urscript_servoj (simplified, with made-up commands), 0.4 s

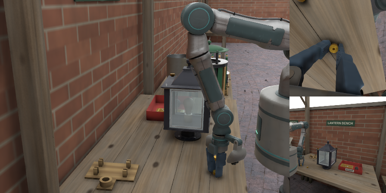R joints -20 69 134 1 -23 -33, 303 97 12, 1 0 -100, -79 61 -1, 22. Torso joints 327. Base. Camera 169 1271 684, 34 -90 -29, -94 -35 -1
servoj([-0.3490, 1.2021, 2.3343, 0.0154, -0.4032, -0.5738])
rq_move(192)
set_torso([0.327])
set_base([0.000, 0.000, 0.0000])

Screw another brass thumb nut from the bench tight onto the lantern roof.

servoj([-0.2918, 1.0034, 2.4233, 0.0213, -0.2936, -0.6983])
rq_move(202)
set_base([0.000, 0.000, 0.0001])
